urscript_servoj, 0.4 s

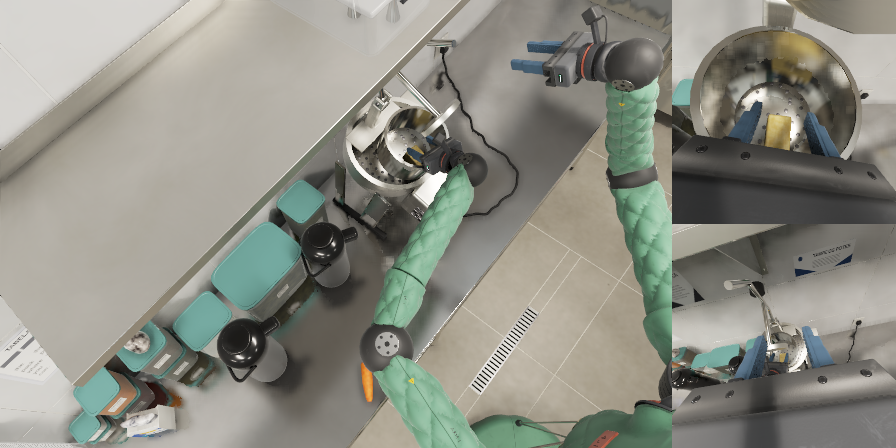R joints 72 52 -10 111 -126 102 23, 731 -513 837, 90 0 -44, 0 -100 -1, 50. L joints 92 -11 -91 70 -149 70 78, 908 -429 453, 86 -19 -47, -24 -97 -4, 60. Torso joints 861. Camera 483 242 1612, 35 -26 -90, -75 -66 -10
servoj([1.2531, 0.9118, -0.1713, 1.9342, -2.1960, 1.7784, 0.3999]) # right
rq_move(139) # right
servoj([1.5996, -0.1871, -1.5898, 1.2153, -2.6029, 1.2202, 1.3585]) # left
rq_move(117) # left
set_torso([0.861])

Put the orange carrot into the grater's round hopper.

servoj([1.6331, -0.1682, -1.5553, 1.2850, -2.5686, 1.2810, 1.3567]) # left
